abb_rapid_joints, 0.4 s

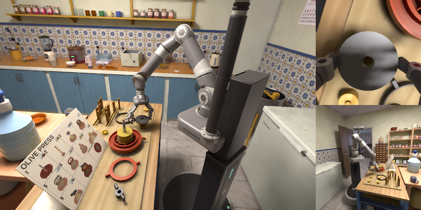R joints 11 40 38 114 -30 52 -45, 454 202 99, -24 12 -96, 41 91 1, 90, tips 0 -59 176, 30 106 171, 0 55 178, -30 106 171. Torso joints 808. Base. Camera -356 738 758, 66 -56 -49, -63 -77 3
MoveAbsJ [11.4,39.8,38.0,114.4,-30.1,51.7,-44.5], vmax, fine, tool0;
g_MoveTo 90.0;
Set_thumb [0.0,-58.6,175.8];
Set_index [30.3,105.8,171.0];
Set_middle [0.0,54.7,178.1];
Set_ring [-30.3,105.9,170.9];
Set_torso [808.4];
Set_base [0.0,0.0,0.0];

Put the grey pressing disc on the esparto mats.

MoveAbsJ [9.5,31.5,43.7,113.0,-26.2,61.0,-44.2], vmax, fine, tool0;
g_MoveTo 75.3;
Set_thumb [0.0,-42.8,174.8];
Set_index [30.3,98.2,174.5];
Set_middle [0.0,30.0,175.1];
Set_ring [-30.3,98.4,174.4];
Set_base [0.2,0.0,0.0];
